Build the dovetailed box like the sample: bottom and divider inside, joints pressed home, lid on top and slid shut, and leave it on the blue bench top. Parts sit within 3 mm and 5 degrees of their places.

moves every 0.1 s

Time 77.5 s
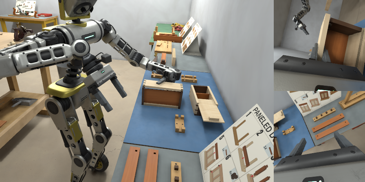C528 R488595400559577475461500408096e387565393 L533627506440499420498600500012e501615580

L499503500501500501500
hold
L498502500500500501500
L499502500500500499500
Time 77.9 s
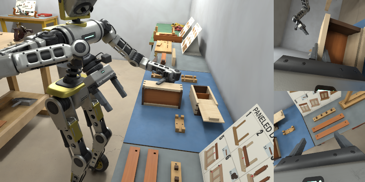C528 R488595400559577475461500408096e387565393 L532628506440499420498600500012e501615580

L499503500500500498500
L500504500
L500506500501500497500
L501508500502500497500
L501510500
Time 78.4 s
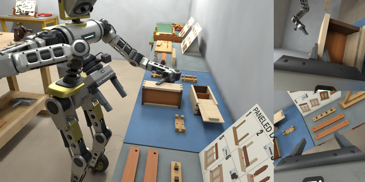C528 R488595400559577475461500408096e387565393 L532628506439500420499600500012e501615579

L501511500503500498500
L501513500
hold
hold
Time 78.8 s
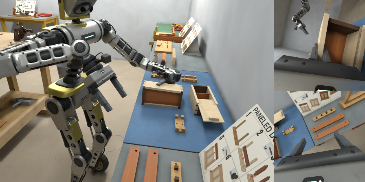C528 R488595400559577475461500408096e387565393 L533629506440498420498600500013e502615578

hold
L500506501502500499500
L501502501501500502500
L501500500501500503500
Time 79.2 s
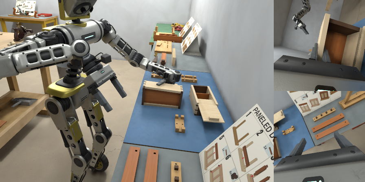C528 R488595400559577475461500408096e387565393 L533629506440498420495600500012e502615578

L501499500
L501499500500500502500
L502499500
L502501500500500500500
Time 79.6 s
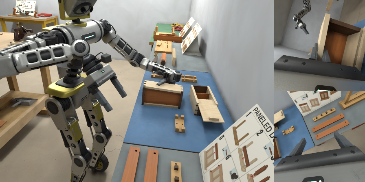C528 R488595400559577475461500408096e387565393 L533628506440497420494600501012e502615578

L501503500500500498500
L499505500501500496500e501498505
L498507501502500494500
L498509501502500494500
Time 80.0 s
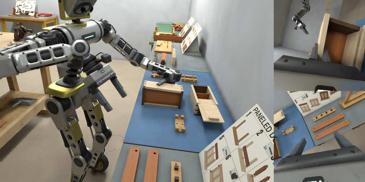C528 R488595400559577475461500408096e387565393 L533629506440498420497600500012e502614579

L498510501
hold
hold
L500506501502500499500
L501502500501500502500
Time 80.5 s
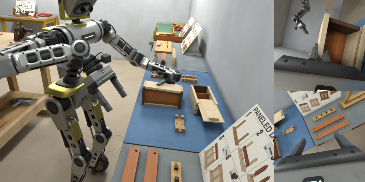C528 R488595400559577475461500408096e387565393 L533629506440498420496600500012e502614579

L501500500501500502500
L501499500501500502500
L502499500
L503499500500500501500
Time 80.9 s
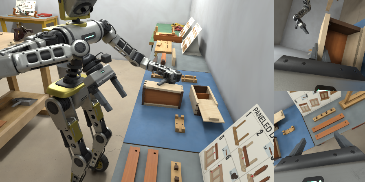C528 R488595400559577475461500408096e387565393 L534628506440497420494600501012e502614578

L502501500500500500500
L501503500500500498500
L499505500501500496500
L497507500501500494500
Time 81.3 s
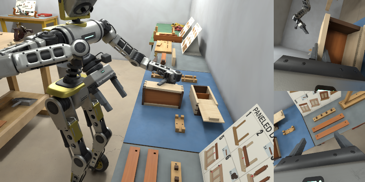C528 R488595400559577475461500408096e387565393 L534629506440498420496600501012e503614578

L496509501502500494500
L496510501
L497511501
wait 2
L499506500502500499500
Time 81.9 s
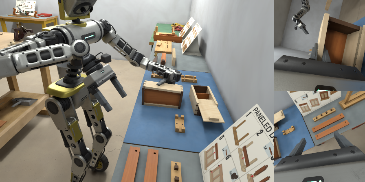C528 R488595400559577475461500408096e387565393 L533629506440498420497600500013e502614579

L500503500501500502500
L501501500501500502500
L501499500501500502500
hold
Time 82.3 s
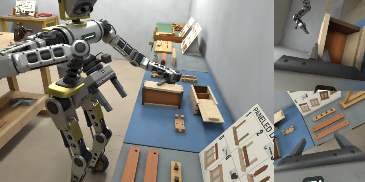C528 R488595400559577475461500408096e387565393 L534629506440498420495600501012e502614578

hold
L501501500500500500500
L500503500500500498500
L499505500501500496500
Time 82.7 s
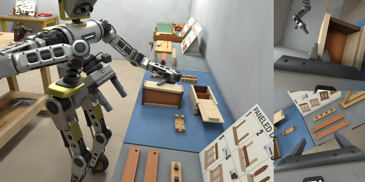C528 R488595400559577475461500408096e387565393 L534629506440497420495600501012e502614578

L498507501501500494500
L497509501502500494500
L497511501
L498511501503501496500
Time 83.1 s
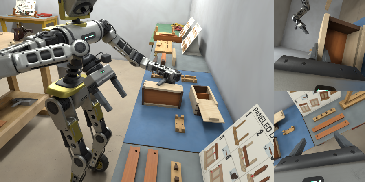C528 R488595400559577475461500408096e387565393 L533629506440498420497600500013e502614579

hold
hold
L499506501502501499500
L500503501501501502500
L501501500501501503500
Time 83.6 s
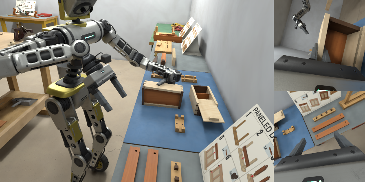C528 R488595400559577475461500408096e387565393 L533629506440498420496600500012e502614578

L500499500
L498499501
L498499501500500501500
L498501500500500500500
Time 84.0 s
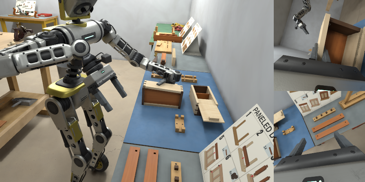C528 R488595400559577475461500408096e387565393 L533628506440497420494600501012e502615579

L499503500500500498500
L499505500501500496500
L500507500501500494500
L500509500502500494500
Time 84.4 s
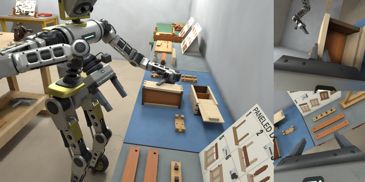C528 R488595400559577475461500408096e387565393 L533629506440498420497600500012e502615579

L499510501
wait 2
L500506500502500499500
L501503500501500502500
L501501500501500502500
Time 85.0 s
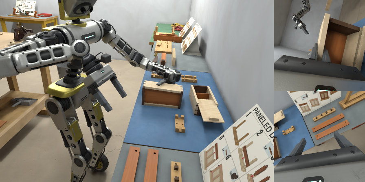C528 R488595400559577475461500408096e387565393 L533629506440498420495600500012e502615578

L501499500501500502500
L502499500
L504499500
L504501500500500500500
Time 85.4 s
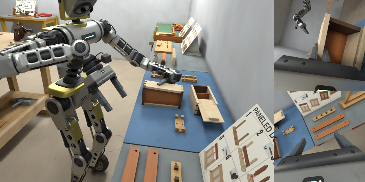C528 R488595400559577475461500408096e387565393 L534628506440497420494600501012e502614578

L502503500500500498500
L499505500500500496500
L496507500501500494500
L495509501502500494500
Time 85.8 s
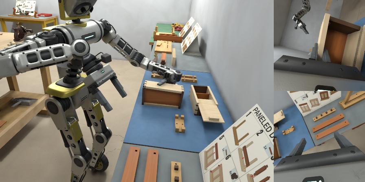C528 R488595400559577475461500408096e387565393 L534629506440498420496600500012e502614578

L496510501503500495500
hold
L498511500
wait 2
L499507500502501499500
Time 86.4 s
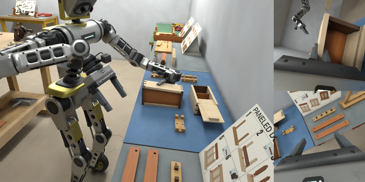C528 R488595400559577475461500408096e387565393 L533629506440498420497600500013e502614578

L500503501501501502500
L501501500501501502500
L500500500500500502500
L498499501
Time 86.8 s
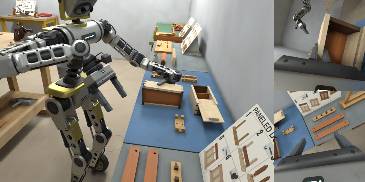C528 R488595400559577475461500408096e387565393 L533628506440497420495600501012e502614578

L496500501
L497501500500500500500
L499503500500500498500
L500505500501500496500
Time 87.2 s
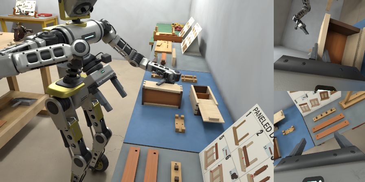C528 R488595400559577475461500408096e387565393 L533629506440498420495600500012e501615579

L501507500502500494500
L501509500502500494500
L501511500
hold
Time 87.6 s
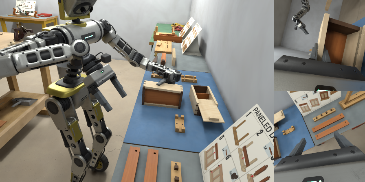C528 R488595400559577475461500408096e387565393 L533629506440498420497600500013e502615578

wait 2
L500506500502500499500
L500502500501500501500
L500500500501500502500
L500498501e502497503
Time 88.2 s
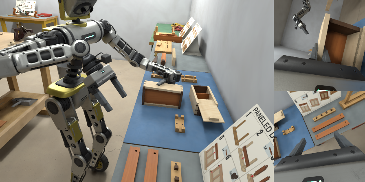C528 R488595400559577475461500408096e387565393 L533629506440498420495600500012e502615578

hold
hold
hold
L499500500
L499500501499501499500
